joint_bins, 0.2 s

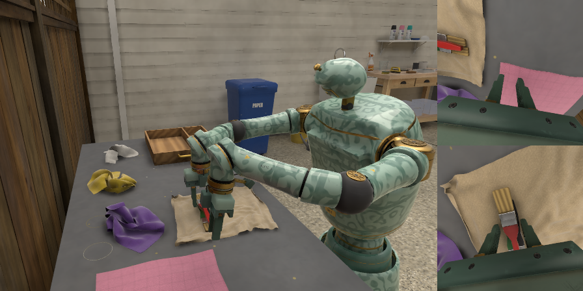R joints 100 14 -76 67 120 -122 7, 635 -81 31, -1 1 -100, -100 6 1, 43. L joints 107 25 -80 70 119 -115 78, 673 165 83, 13 0 -99, 8 100 1, 26. Torso joints 164. Base. Camera 886 816 563, -31 -89 -33, -94 33 0

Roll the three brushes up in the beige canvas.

133 128 128 129 133 124 131 99 129 122 128 119 132 125 125 60 128 128 128 128
